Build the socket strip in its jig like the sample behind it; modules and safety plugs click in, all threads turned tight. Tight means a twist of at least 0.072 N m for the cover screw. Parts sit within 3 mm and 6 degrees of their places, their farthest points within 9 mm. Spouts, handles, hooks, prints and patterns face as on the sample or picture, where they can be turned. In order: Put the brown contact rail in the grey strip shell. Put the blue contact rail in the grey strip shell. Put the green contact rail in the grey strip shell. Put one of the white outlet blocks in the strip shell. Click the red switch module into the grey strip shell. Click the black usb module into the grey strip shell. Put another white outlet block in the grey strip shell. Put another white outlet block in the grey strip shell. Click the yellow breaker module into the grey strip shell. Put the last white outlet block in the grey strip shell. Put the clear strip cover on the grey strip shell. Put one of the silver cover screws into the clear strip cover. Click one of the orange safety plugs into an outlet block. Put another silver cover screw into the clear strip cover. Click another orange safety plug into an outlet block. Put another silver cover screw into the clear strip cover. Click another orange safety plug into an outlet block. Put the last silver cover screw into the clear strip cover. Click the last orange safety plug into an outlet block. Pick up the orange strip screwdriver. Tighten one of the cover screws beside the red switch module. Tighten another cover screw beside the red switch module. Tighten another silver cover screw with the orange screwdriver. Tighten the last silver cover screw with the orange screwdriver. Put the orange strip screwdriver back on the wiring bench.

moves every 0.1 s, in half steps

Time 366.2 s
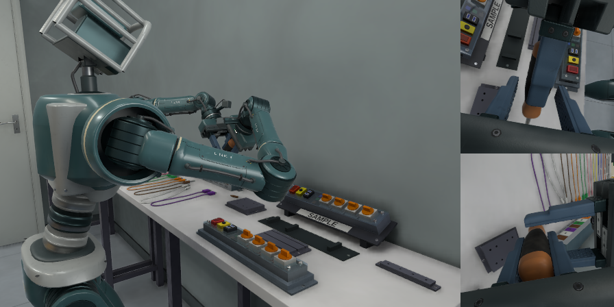C511 R498555543459570558459429557029e524551444 L498557542538575446418500442050e408521598

hold
R500500500
L500498502500500500460
L500498500500500500460
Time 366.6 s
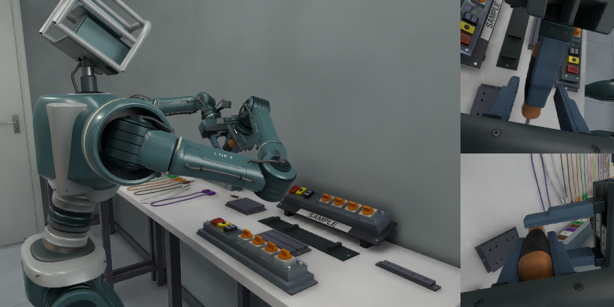C511 R498555543459570558459429557029e524551444 L498557542538575446418500442043e408521598

L500500500500500500460
L500500500500500500461
hold
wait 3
R500500500500500500521
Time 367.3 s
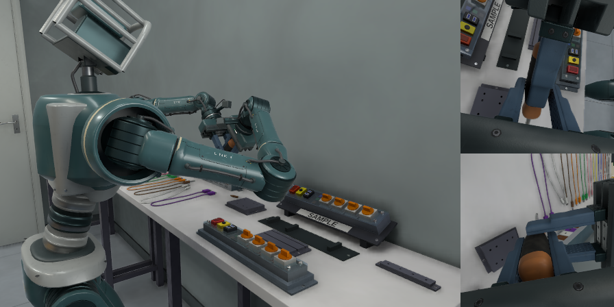C511 R498555543459570558459429557029e524551444 L498557542538575446418500442032e408521598

hold
hold
hold
hold
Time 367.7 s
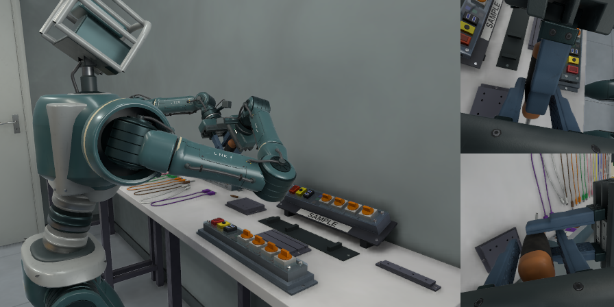C511 R498555543459570558459429557050e524551444 L498557542538575446418500442032e408521598

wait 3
R502498498
R507488489
R515474478
R526456465
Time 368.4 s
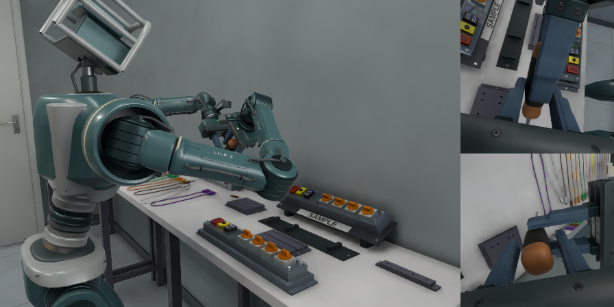C511 R500552539459570558459429557050e525550443 L498557542538575446418500442032e408521598

R533444454
R534438450
R532444452 L496500502
R526458463 L488504516500498500500
